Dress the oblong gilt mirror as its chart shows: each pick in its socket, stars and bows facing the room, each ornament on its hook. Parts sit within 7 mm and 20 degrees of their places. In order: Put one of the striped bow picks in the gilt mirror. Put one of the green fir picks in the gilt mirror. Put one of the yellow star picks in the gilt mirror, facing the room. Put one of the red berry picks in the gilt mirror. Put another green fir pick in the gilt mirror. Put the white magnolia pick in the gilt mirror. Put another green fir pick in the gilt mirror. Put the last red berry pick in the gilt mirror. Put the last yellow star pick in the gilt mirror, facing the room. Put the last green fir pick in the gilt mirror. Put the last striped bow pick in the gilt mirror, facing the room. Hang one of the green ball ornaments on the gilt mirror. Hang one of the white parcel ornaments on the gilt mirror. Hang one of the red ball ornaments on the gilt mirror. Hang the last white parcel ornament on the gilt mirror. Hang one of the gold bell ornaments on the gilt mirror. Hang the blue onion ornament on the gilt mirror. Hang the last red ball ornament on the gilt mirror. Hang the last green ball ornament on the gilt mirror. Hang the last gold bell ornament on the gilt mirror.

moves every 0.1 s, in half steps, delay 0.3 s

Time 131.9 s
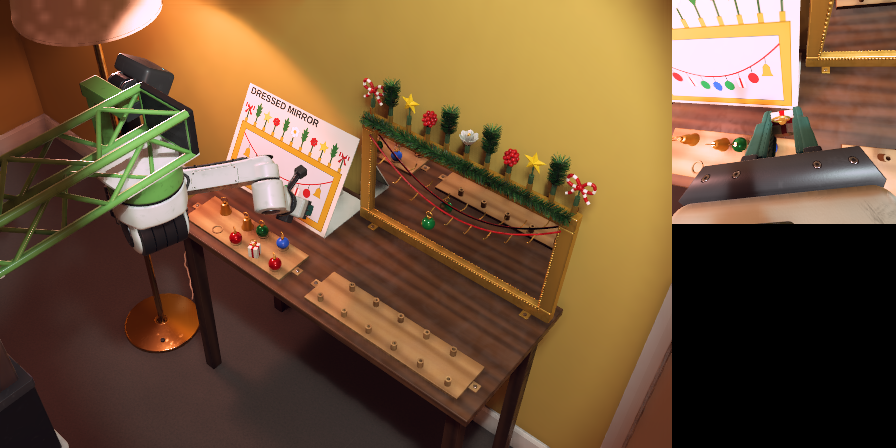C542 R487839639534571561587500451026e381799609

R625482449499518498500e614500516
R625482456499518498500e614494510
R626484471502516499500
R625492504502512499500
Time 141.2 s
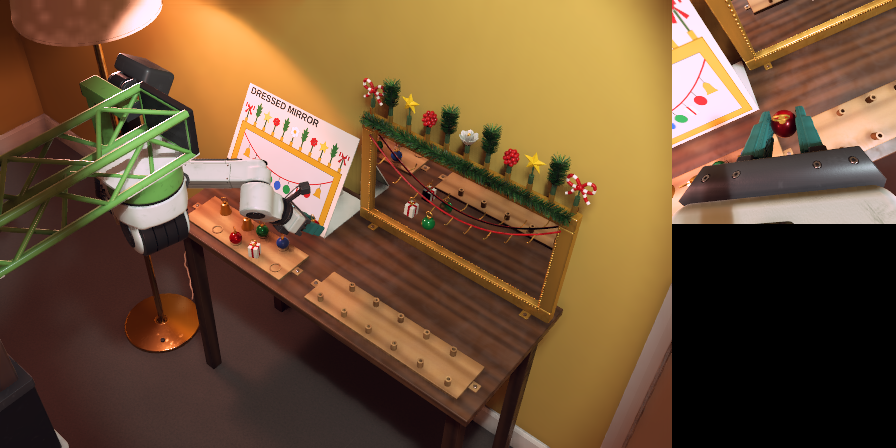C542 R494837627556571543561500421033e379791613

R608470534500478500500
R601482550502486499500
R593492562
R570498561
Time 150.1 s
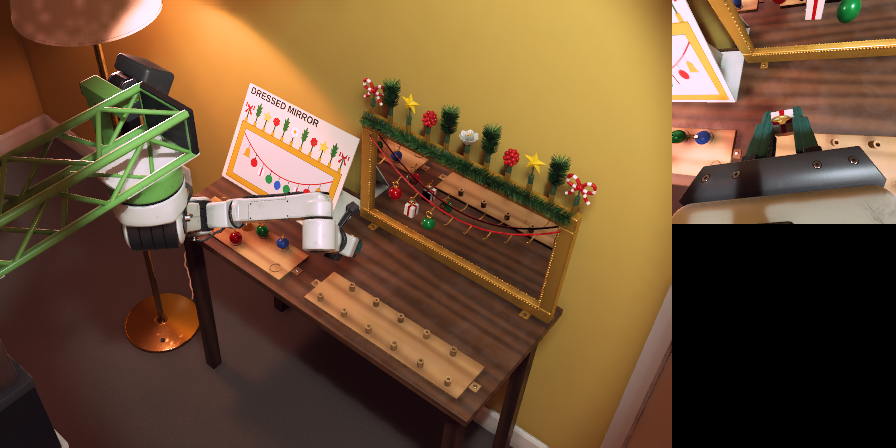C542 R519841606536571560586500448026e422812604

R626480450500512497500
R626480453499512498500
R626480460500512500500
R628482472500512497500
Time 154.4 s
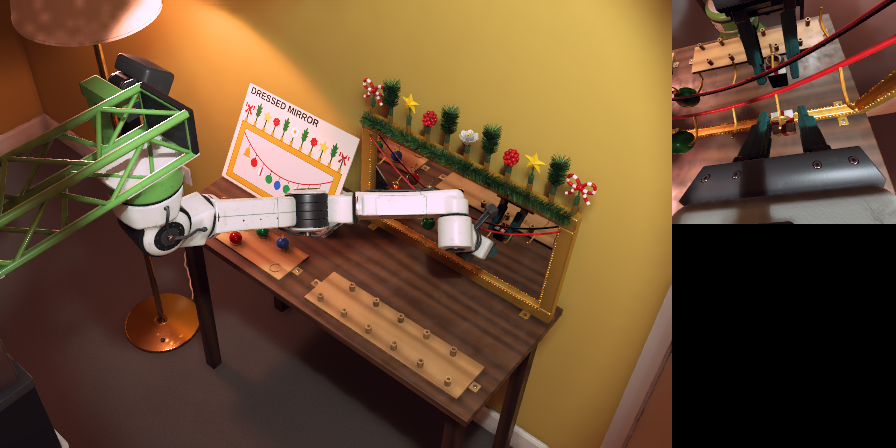C542 R592838604546571554576500435043e482787583

R475462471
R453448464
R434450472
R415468496500496500500
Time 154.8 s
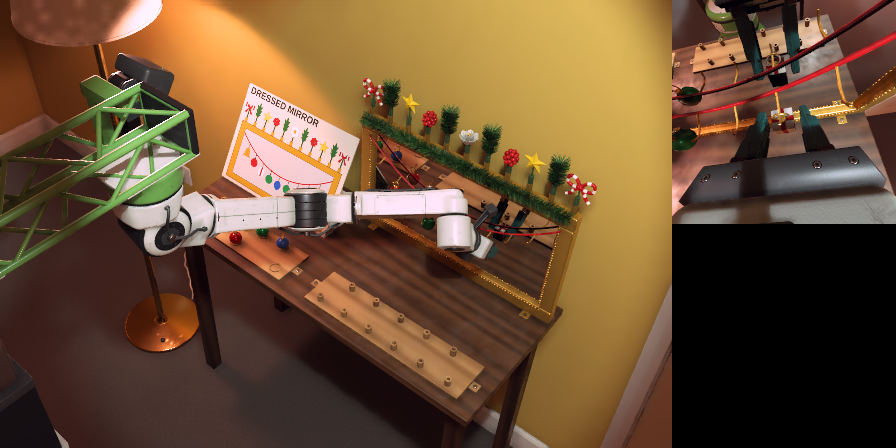C542 R589834601546571554576500435043e480788585

R395490525500494500500
R383508545500492500500
R378516554498490501500
R379518556500490503500
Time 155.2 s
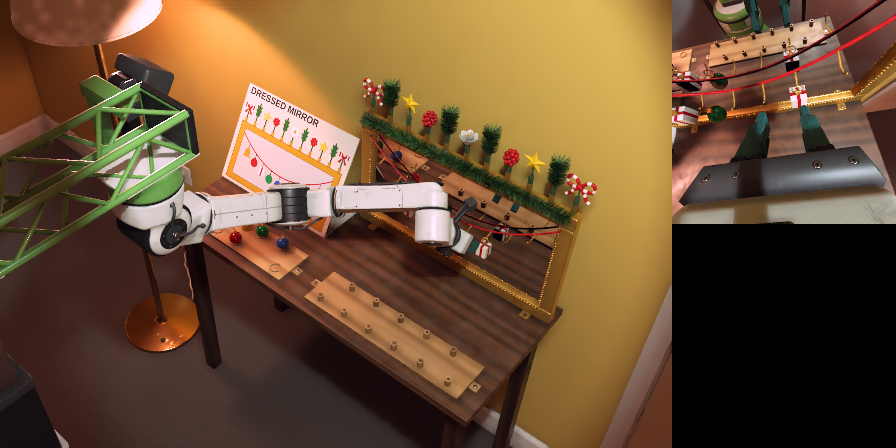C542 R572827600546570554577500436043e466794596

R379518556501490502500
R381520555500490500500
R381520555498490501500
R379518556500490503500
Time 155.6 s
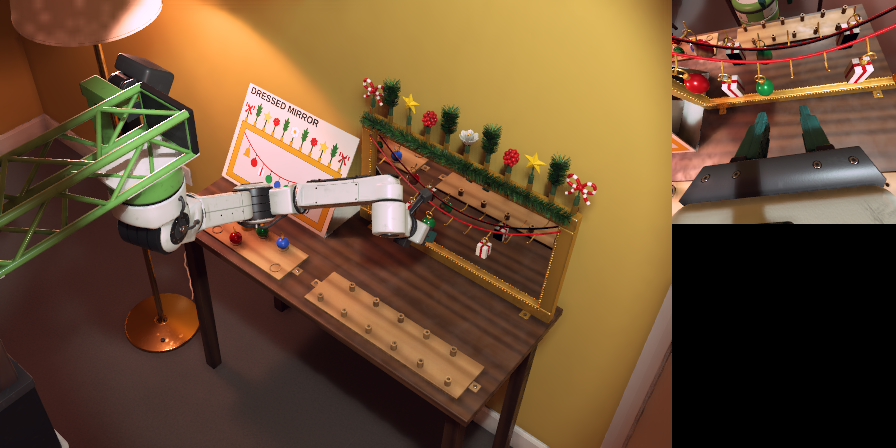C542 R546830612542570557581500441043e444803605

R379518556500490503500
R379518556500492500500
R380520553500492500500e378522484
R380520553498490501500e383516477
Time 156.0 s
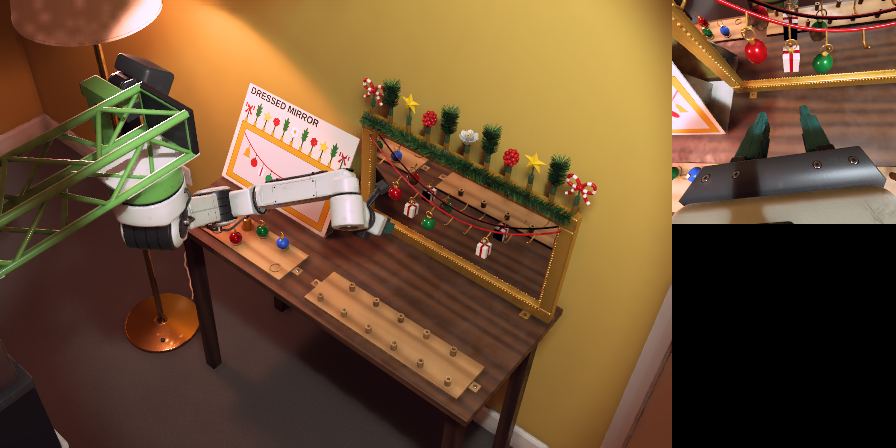C542 R518835625537570560585500447043e419809608

R381518555498490501500e387506476
R382516556500490500500e387496473
R381518555500492500500e390492467
R381518555498492501500e395486464
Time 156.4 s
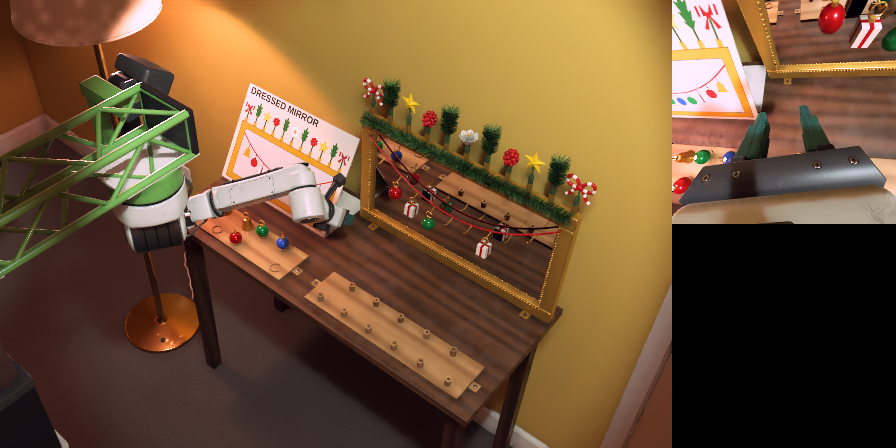C542 R495838635534571562588500452043e393812604

R381518555498490501500e401482461
R382516553500490500500e408478457
R382518553500492500500e413474456
R382518553500492500500e421472457
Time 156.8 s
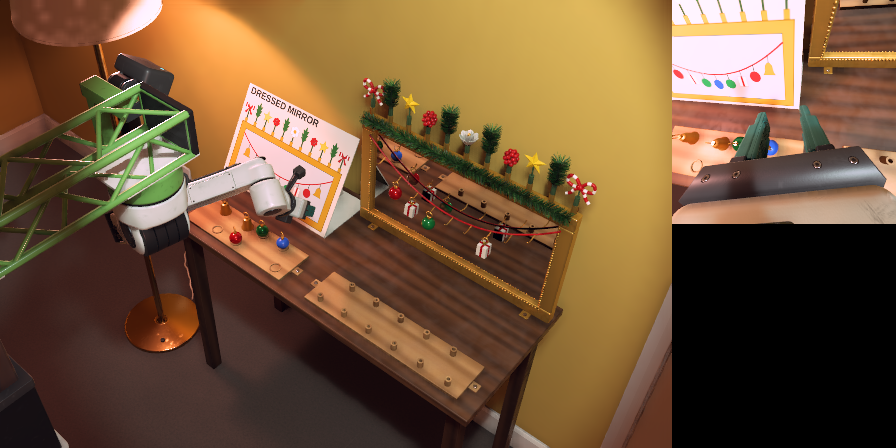C542 R470842647530571564591500458043e370809596

R382516553500492500500e429470458
R381516555498492501500e436468460
R381518555498492501500
R387528549500492500500
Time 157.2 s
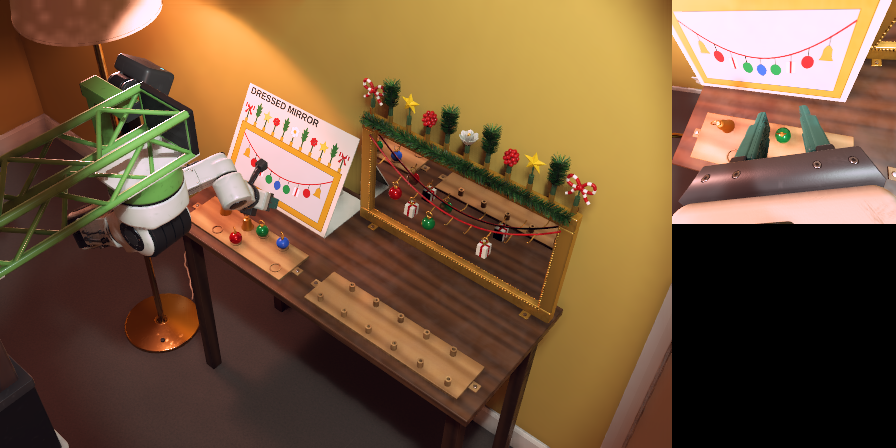C542 R445846658526571566593500464043e353803586

R399544545500492500500
R424556534e486500478
R459558517e500516484
R485544505e506516492
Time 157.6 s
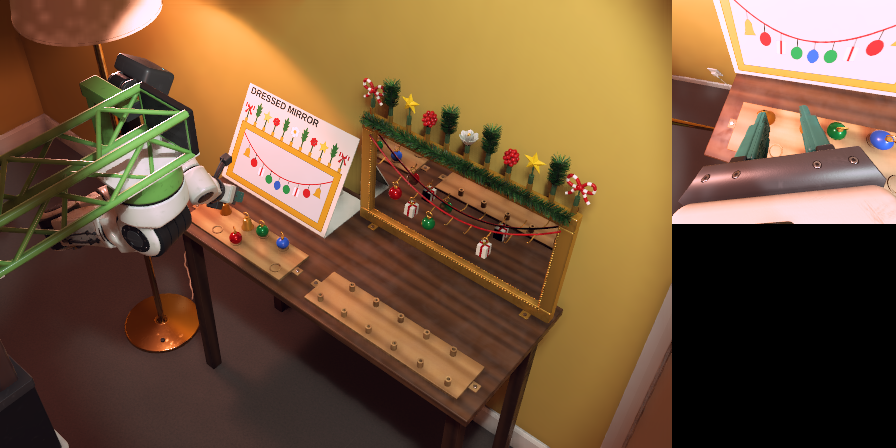C542 R421852669522571567595500469043e343797579

Re504508499
R500504500
R500500500
hold
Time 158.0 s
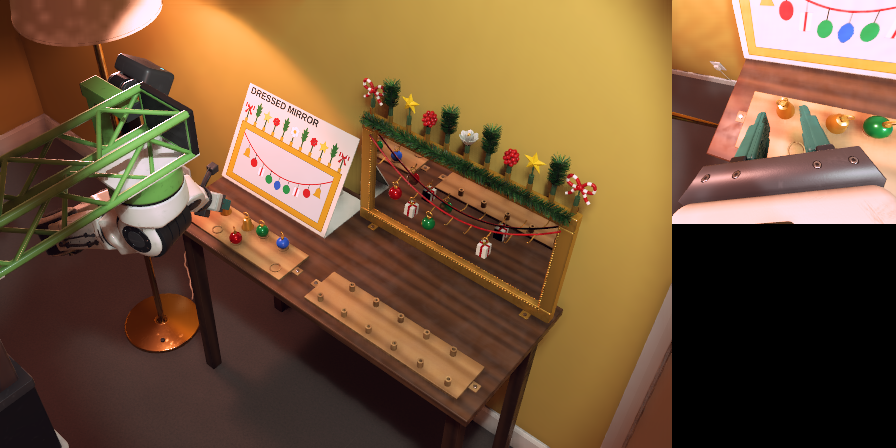C542 R415861671522571567595500470043e343799577

R502506509500500500509
R508520522
R510530531
R510532531
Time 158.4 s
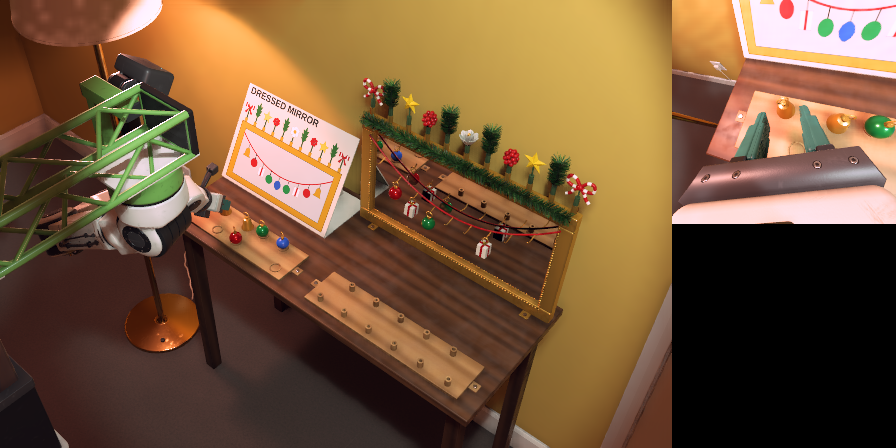C542 R415862672522571567595500470043e343800578

R509530526
R510526523
R504518517
hold
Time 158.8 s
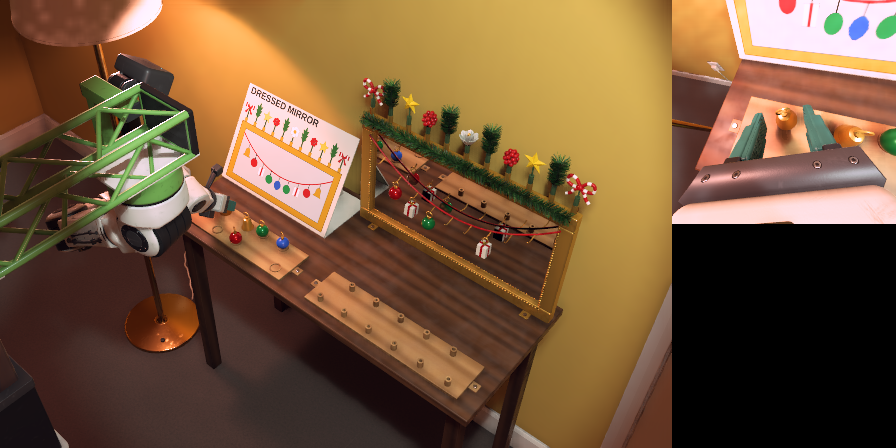C542 R418870679522571567595500470052e349801583

hold
hold
R500500500501502502466
hold
R500500500500500500500
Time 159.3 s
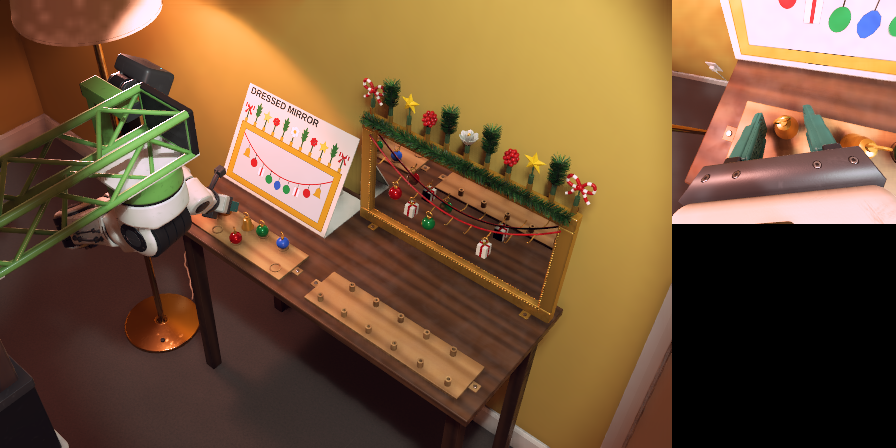C542 R418871681522571567595500470052e350802585

hold
R500498500
hold
hold
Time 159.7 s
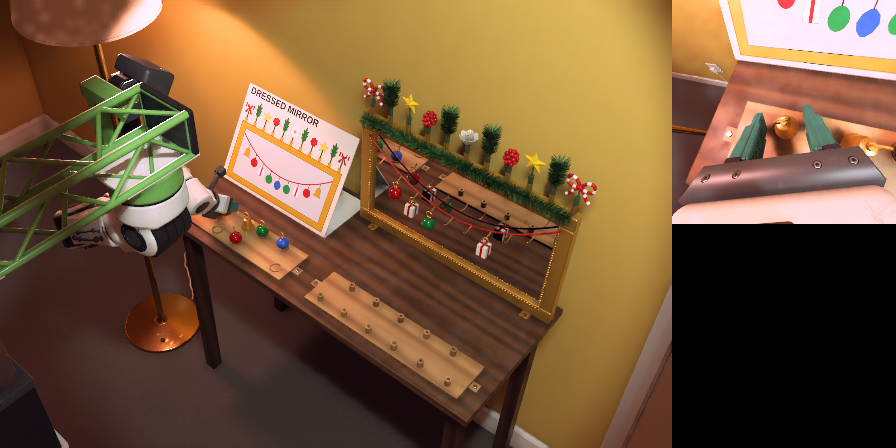C542 R418871681522571567595500469039e350802585

hold
R500480500
R500448500
R510418494e481470503
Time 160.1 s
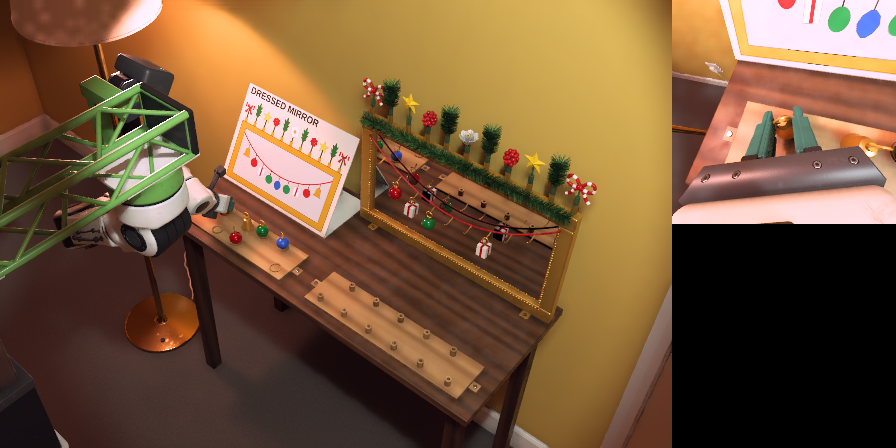C542 R418871681522571567595500469026e350802585

R531402487500502500500e485470507
R557408475500508500500e494472518
R585426461500516500500e508480528
R603442454500520500500e520488533
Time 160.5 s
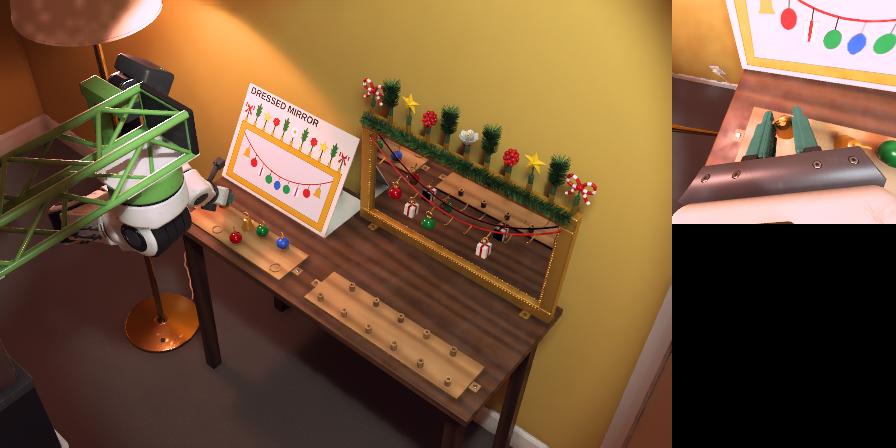C542 R420859680522571567595500469026e347796586

R610452450500520500500e531492539
R613458451500520500500e539496543
R613458451500522500500
R610458450500522500500
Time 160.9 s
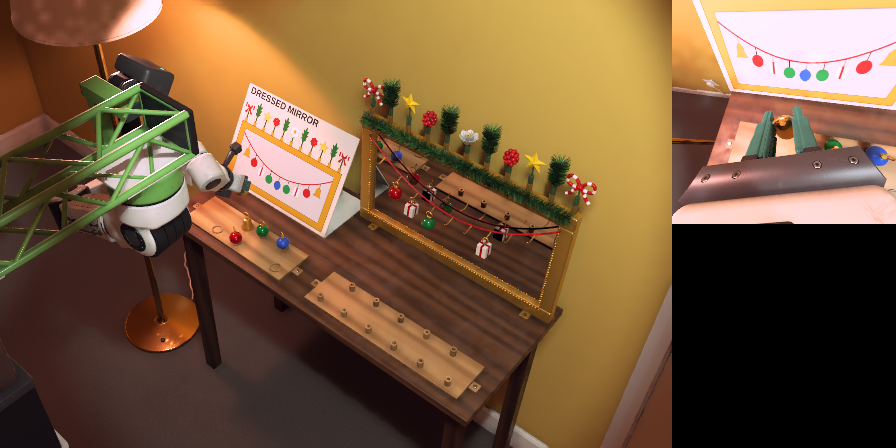C542 R441842670530571564590500457026e351793593

R609456449500520500500
R610458448499520498500e563492549
R612456449500522497500e572494547
R612458449502522499500e577490547
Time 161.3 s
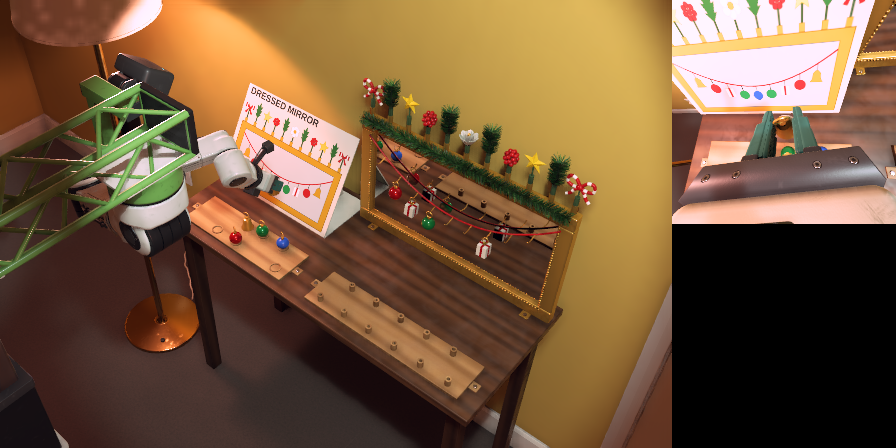C542 R465833659540571558582500443026e362790604

R610458447500520500500e583482548
R611458455500520500500e589480545
R615462465500522500500
R617472489500518500500
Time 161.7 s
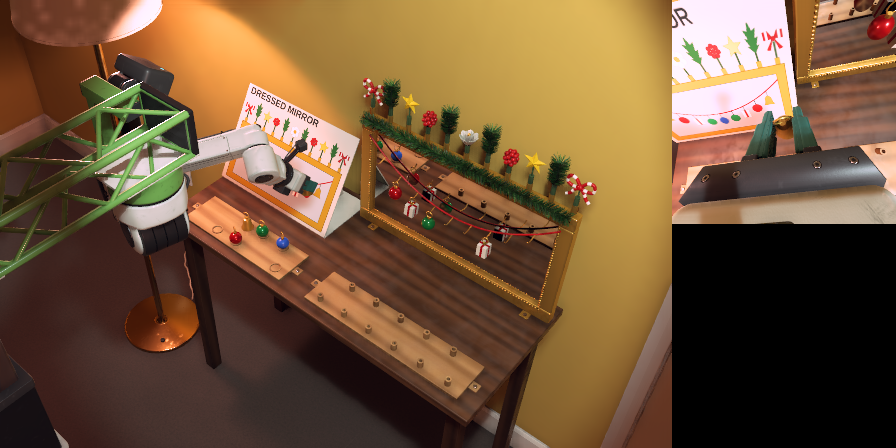C542 R489824648548571551573500431026e378788614

R613482524502510499500
R595492543
R566500549
R535502538
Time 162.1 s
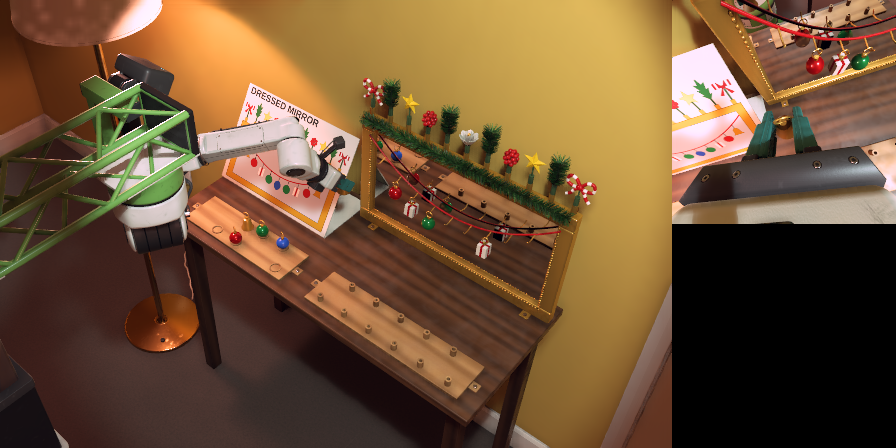C542 R511819645554571545564500423026e399783622

R513502518
R500500506
hold
hold
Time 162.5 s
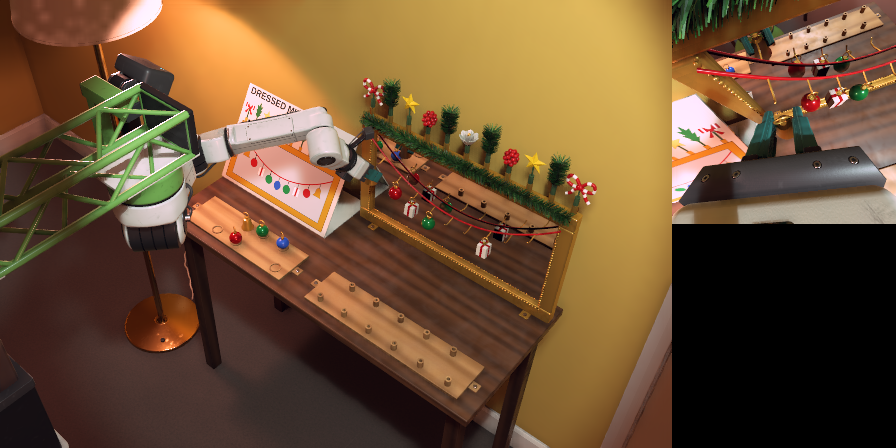C542 R524819653555571545563500423026e409781623

hold
R509502511
R517502520
R518504521
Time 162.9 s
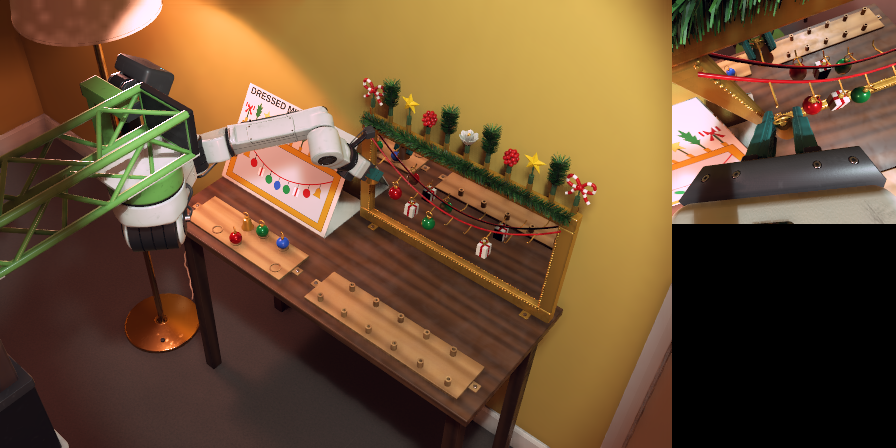C542 R524819654555571545563500423026e409781623

R514506520
R512512514
R509514508
R504510505
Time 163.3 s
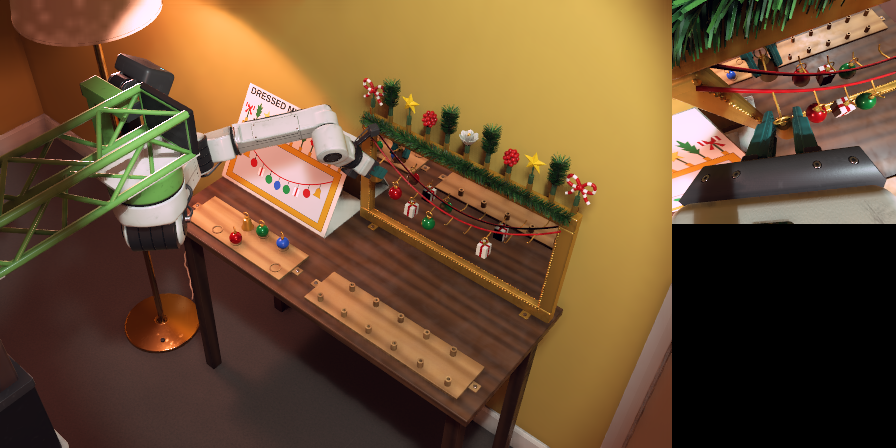C542 R527820658554571545564500423026e412781623

hold
hold
R500500500500500500517
hold
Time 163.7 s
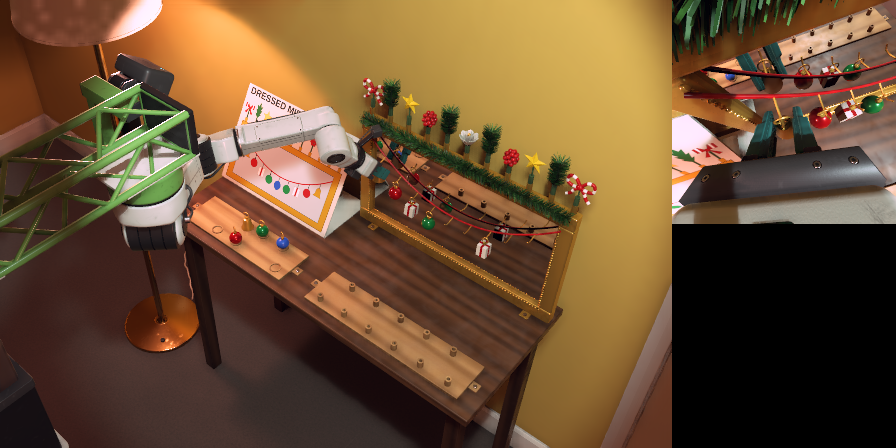C542 R528822659555571545563500423026e414782623

hold
hold
hold
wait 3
R497494497
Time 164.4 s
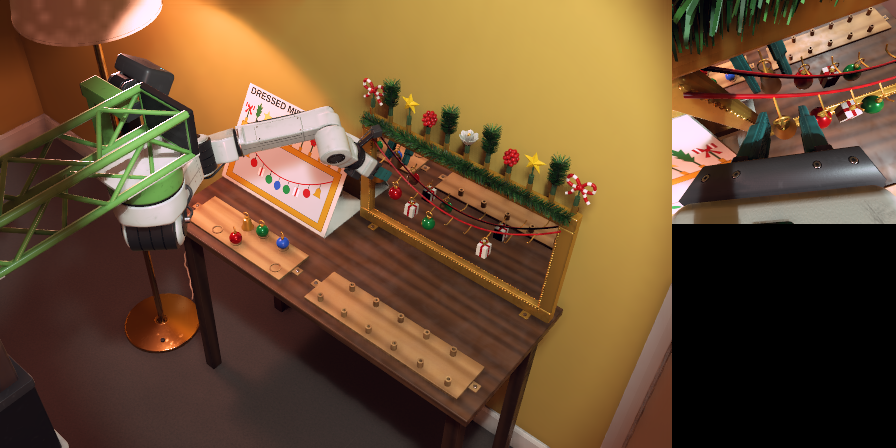C542 R528822659555571545563500423043e414782623

R481474484
R462456472
R445454463
R433468462
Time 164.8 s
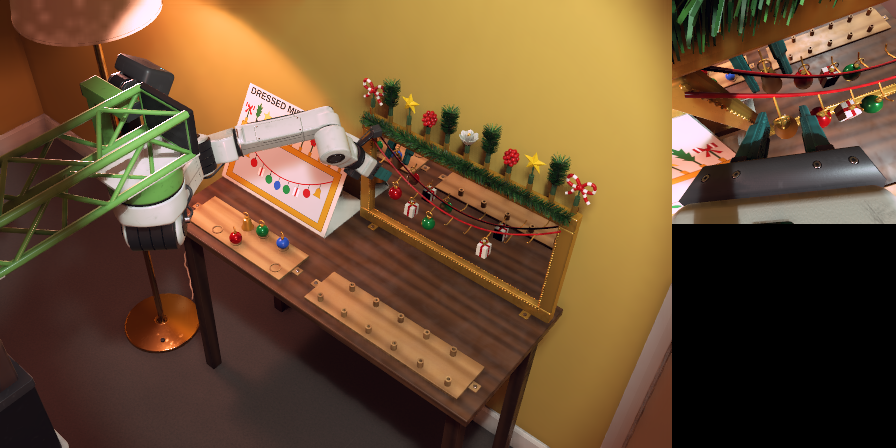C542 R527820658555571545563500423043e412781623

R416504467498502501500
R404538471498504501500
R400558475500506500500
R400566478500506500500
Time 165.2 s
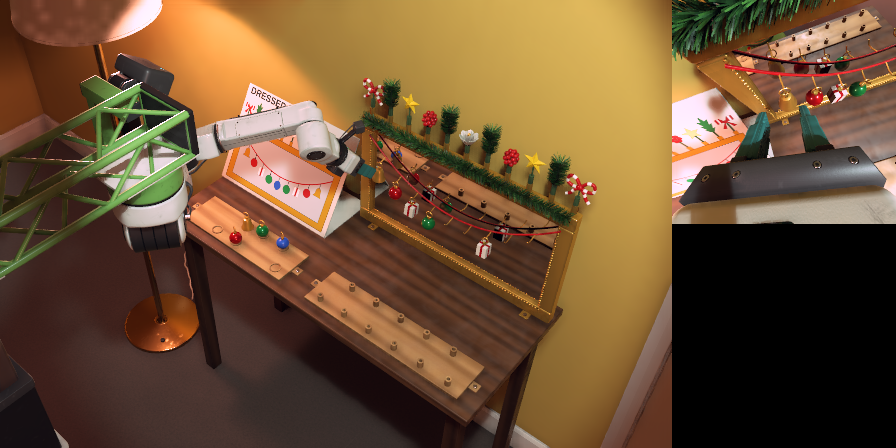C542 R510816649555571545563500422043e398780623

R401568480
R402568478498504501500
R402566478498506501500e405510442
R401566480500506500500e409476452
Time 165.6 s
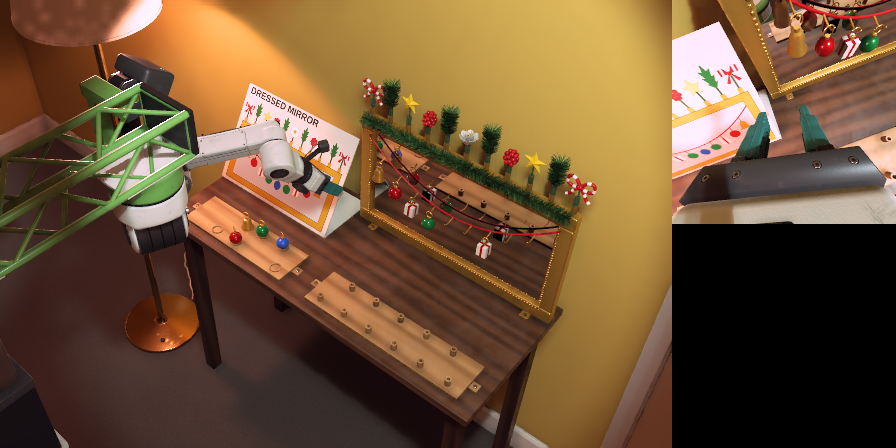C542 R488829645557570543560500420043e375789613

R404568480500506500500e416446467
R406572480e434436478
R415580484498504501500e451460476
R430586486
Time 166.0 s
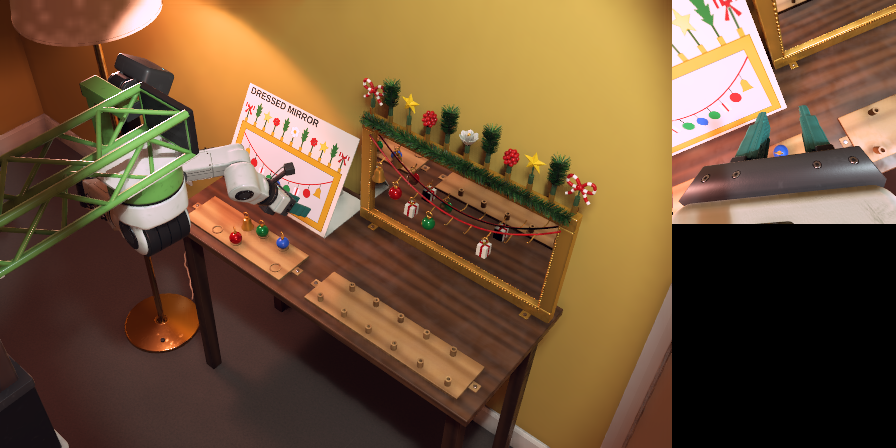C542 R470842641558570541557500418043e356785602

R457578490
R482558494
R496530498
R500510500
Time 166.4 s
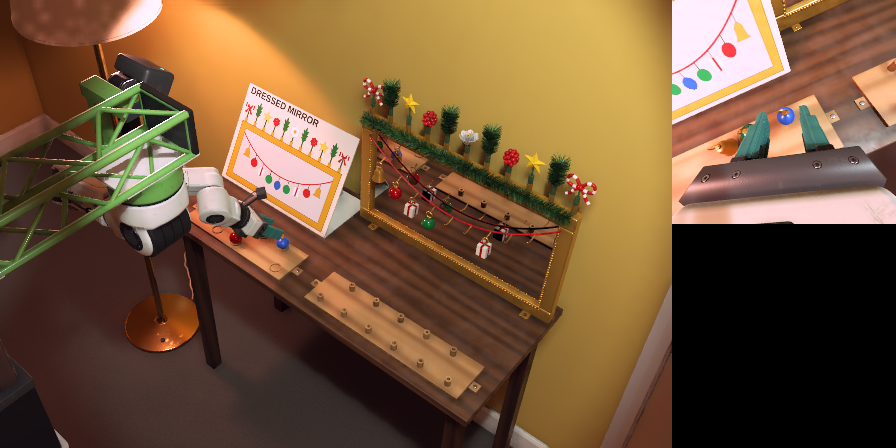C542 R455861638559571539556500417043e348783597

hold
hold
R512514508500498500509
R524528516500496500500
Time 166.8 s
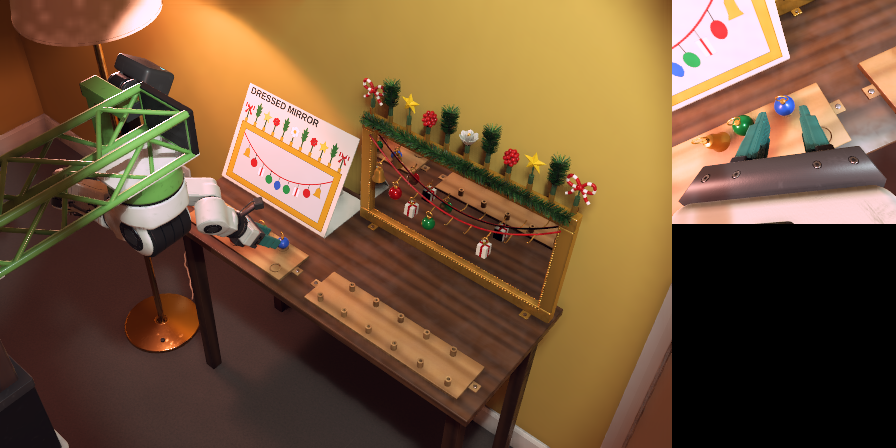C542 R455864638559571539556500417043e349784596

R530532516
R526530518e529532507
R521528516e528524508
R519524513e526510515
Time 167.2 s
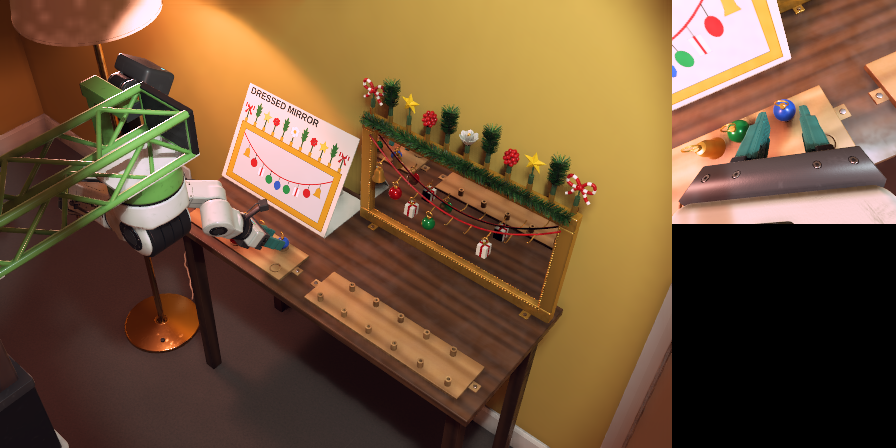C542 R460869641558571540557500418052e353789598

R512512508e517500514
Re505500506
hold
hold
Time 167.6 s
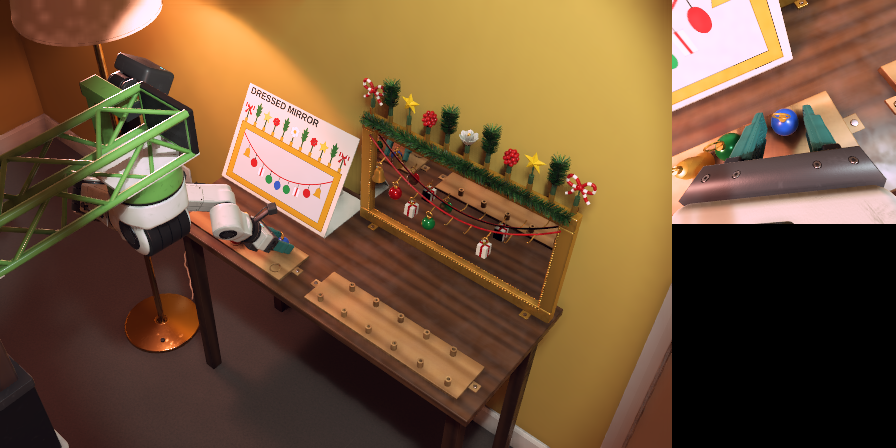C542 R463873643558571540557500418052e358792600

R500500500500500500476
hold
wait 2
R499498498
hold
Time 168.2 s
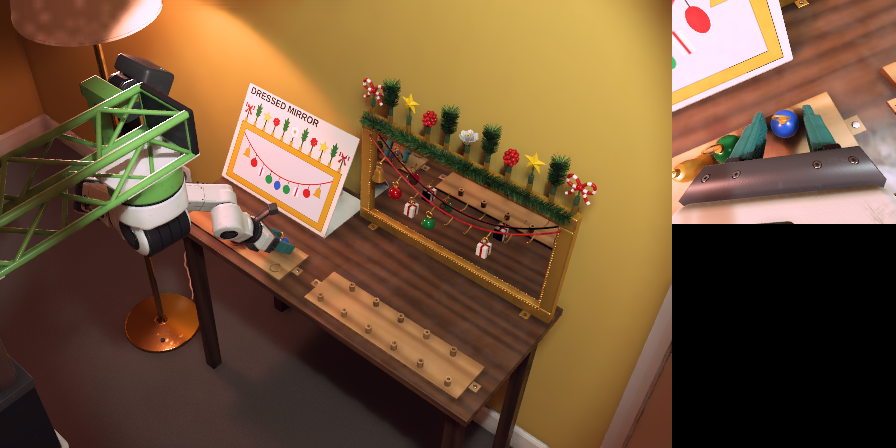C542 R463873643558571540557500418051e358792601

hold
hold
R500494500500500500493
R500464500
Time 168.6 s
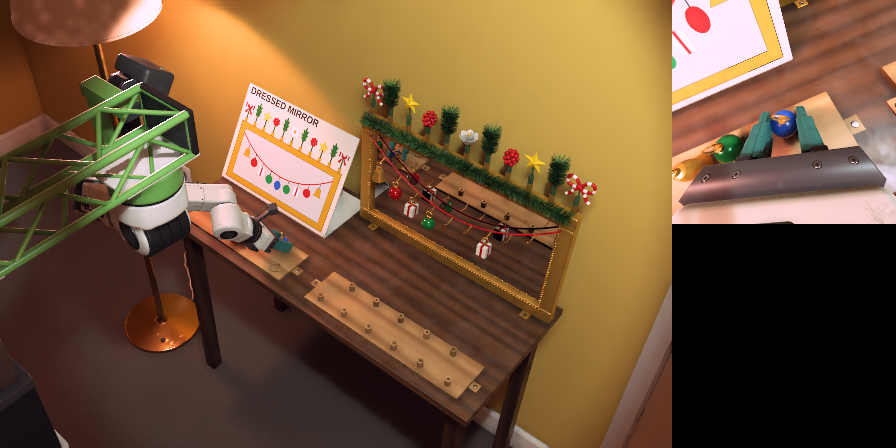C542 R463873643558571540557500418034e358792601

R503432500
R513410494
R532408485500498500500e499474511
R563426472500494500500e525522508
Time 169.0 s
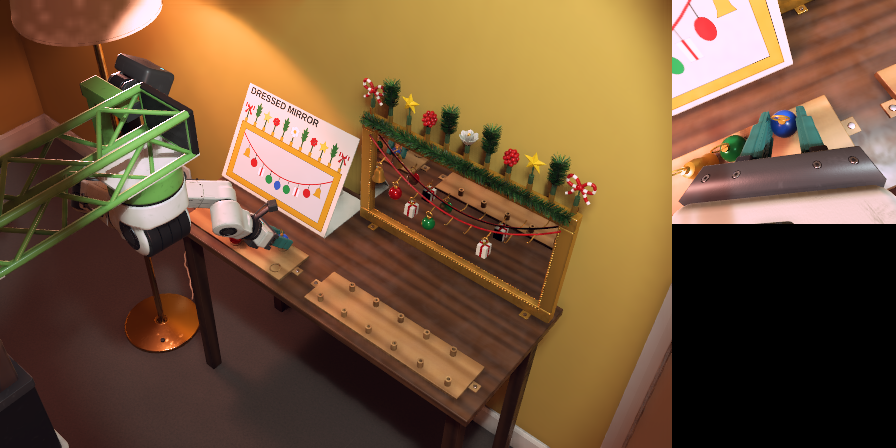C542 R463863643558571540557500418034e357787602

R590450460500488500500
R604468453500484500500
R607476450502482499500e604578514
R609482449502484499500e618572512
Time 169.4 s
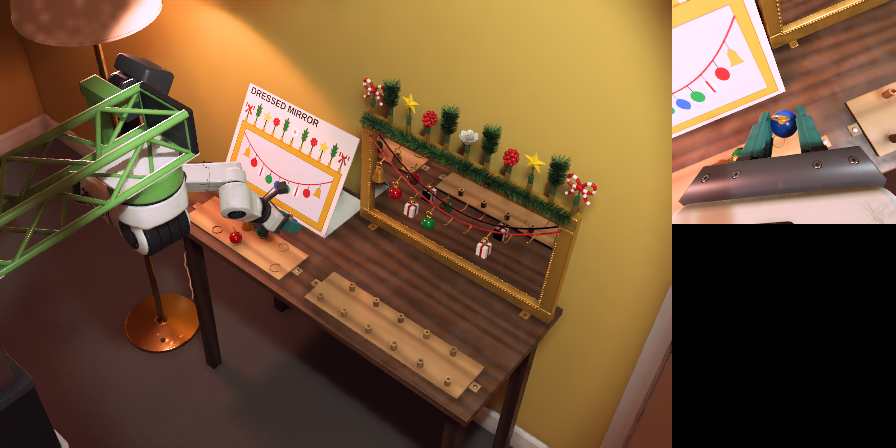C542 R478849636555571543562500421034e362790605

R610484450500484500500e628560511
R612484449500484500500e637546509
R610484448501484502500e642536502
R609484449503484500500
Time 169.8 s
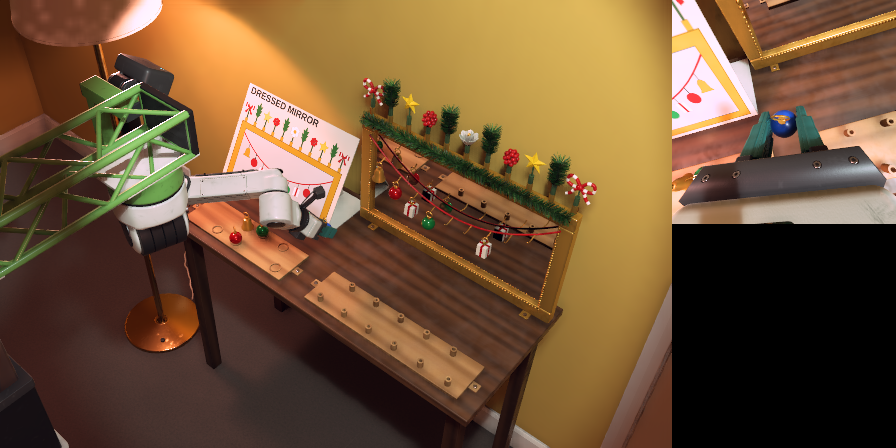C542 R502845626550571550571499429034e386804608

R609484449502484499500
R610482448502484499500
R610482450500484500500
R614486461500484500500
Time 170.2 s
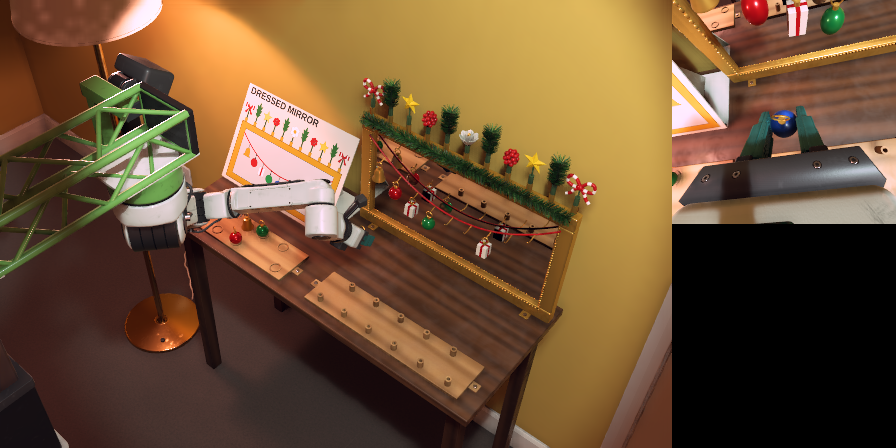C542 R525842615543571556579500439034e416809607

R617488476502486499500
R614494507502490499500
R607500535
R581504549
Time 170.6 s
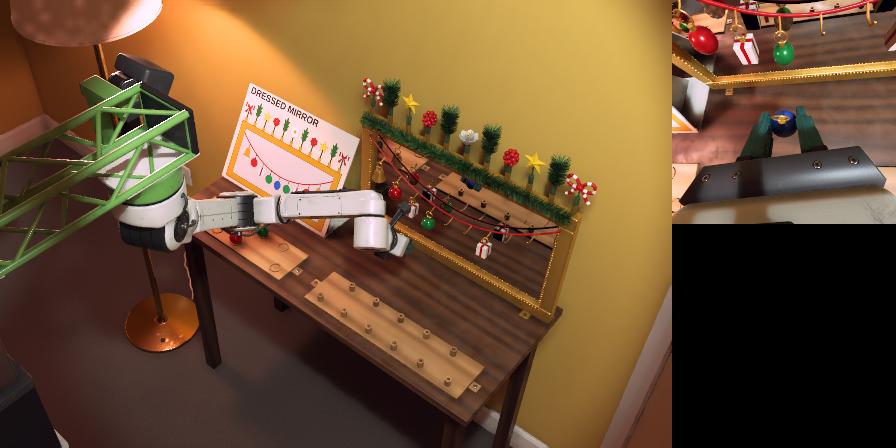C542 R547840608537571560585501447034e447805602

R552504545
R523500530
R507498515
hold
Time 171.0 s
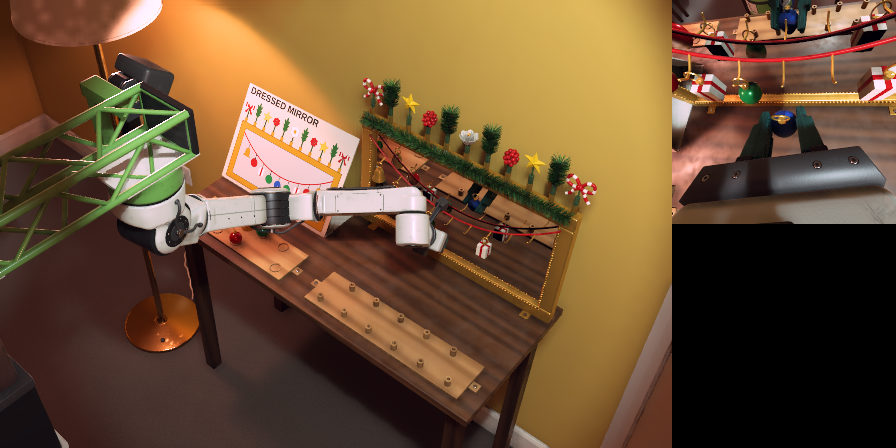C542 R564841616535571561586500449034e461798597

hold
hold
hold
R509500511
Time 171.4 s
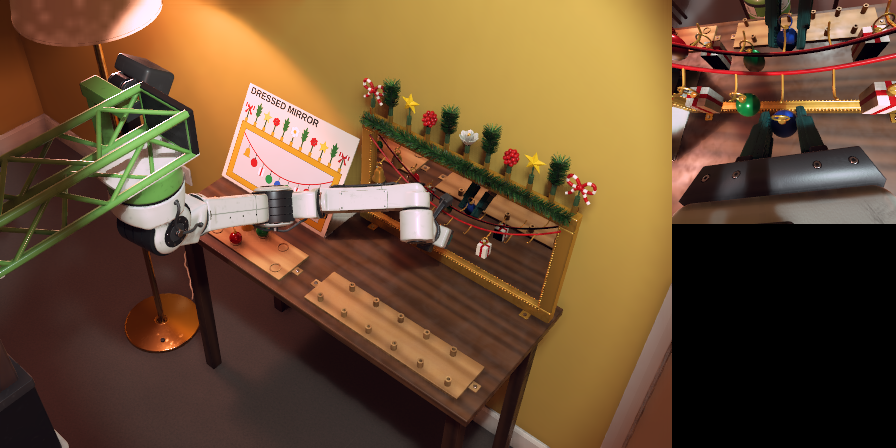C542 R565841617536571561586500449034e462798597

R517502520
R518506521
R516508518
R512512514
R509514511
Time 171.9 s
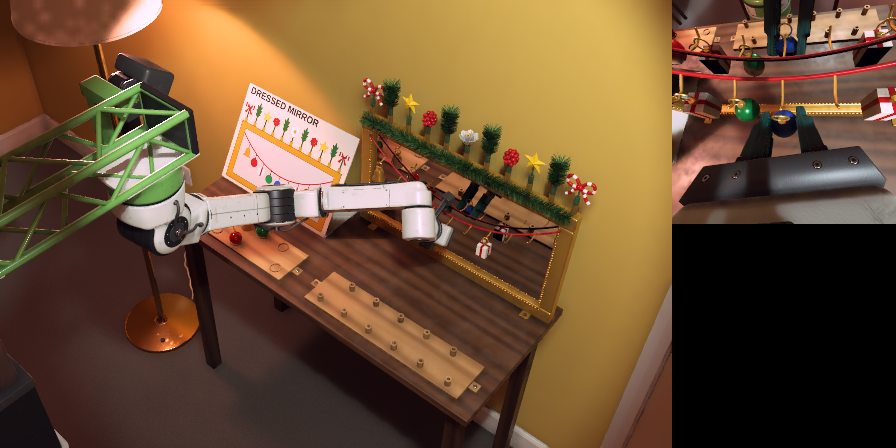C542 R567841620536571561586500449034e464796597

hold
R501502502
hold
hold
